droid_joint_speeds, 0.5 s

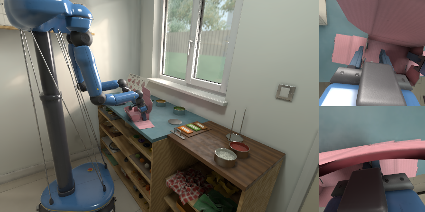R joints -13 5 87 -4 -78 16, 511 -130 838, 25 -1 -97, -5 -100 0, 7. L joints -26 -2 104 -12 -73 24, 505 62 916, 53 -2 -85, -4 -100 0, 49. Torso joints 772. Base. Camera -41 -1307 1416, 48 81 -33, 87 -49 5

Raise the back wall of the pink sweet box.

[0.00, 0.00, 0.00, 0.00, 0.00, 0.00, 0.93, 0.00, -0.24, -0.18, -0.29, 0.77, 0.25, 0.58, 0.000, 0.000, 0.000, 0.000]
